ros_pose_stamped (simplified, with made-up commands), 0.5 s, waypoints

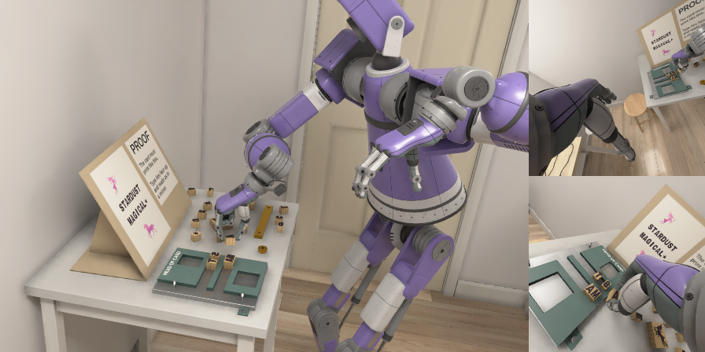R 443 1 76, 0 1 -100, 98 -19 -1, 9, tips 15 29 124, 15 63 125, 7 44 67, -10 42 58. L 269 359 363, 0 0 -100, -98 17 0, 96, tips 15 12 123, 21 -106 124, 4 -106 125, -13 -107 122. Base. Camera 824 1068 747, -36 -84 -40, -93 36 8
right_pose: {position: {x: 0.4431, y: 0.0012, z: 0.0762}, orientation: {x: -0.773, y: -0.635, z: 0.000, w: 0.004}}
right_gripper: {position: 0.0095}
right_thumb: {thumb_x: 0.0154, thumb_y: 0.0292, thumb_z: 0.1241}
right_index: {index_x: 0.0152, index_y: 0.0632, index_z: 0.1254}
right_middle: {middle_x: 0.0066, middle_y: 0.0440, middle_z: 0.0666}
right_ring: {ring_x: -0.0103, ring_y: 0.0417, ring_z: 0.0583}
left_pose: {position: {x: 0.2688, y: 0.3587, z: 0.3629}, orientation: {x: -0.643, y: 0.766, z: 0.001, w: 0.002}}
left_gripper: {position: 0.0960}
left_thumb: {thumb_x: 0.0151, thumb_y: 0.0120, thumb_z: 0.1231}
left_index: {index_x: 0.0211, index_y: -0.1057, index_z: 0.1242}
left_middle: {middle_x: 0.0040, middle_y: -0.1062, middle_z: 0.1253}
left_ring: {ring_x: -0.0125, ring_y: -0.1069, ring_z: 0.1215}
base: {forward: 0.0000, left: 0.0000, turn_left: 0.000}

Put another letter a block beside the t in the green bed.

right_pose: {position: {x: 0.5096, y: 0.0541, z: 0.0659}, orientation: {x: -0.870, y: -0.492, z: 0.002, w: 0.000}}
right_gripper: {position: 0.0000}
right_thumb: {thumb_x: 0.0163, thumb_y: 0.0408, thumb_z: 0.1211}
right_index: {index_x: 0.0175, index_y: 0.0524, index_z: 0.1223}
right_middle: {middle_x: 0.0066, middle_y: 0.0451, middle_z: 0.0631}
right_ring: {ring_x: -0.0103, ring_y: 0.0435, ring_z: 0.0555}
left_pose: {position: {x: 0.2688, y: 0.3589, z: 0.3629}, orientation: {x: -0.643, y: 0.766, z: 0.000, w: 0.002}}
left_index: {index_x: 0.0211, index_y: -0.1056, index_z: 0.1242}
base: {forward: -0.0001, left: -0.0001, turn_left: 0.000}
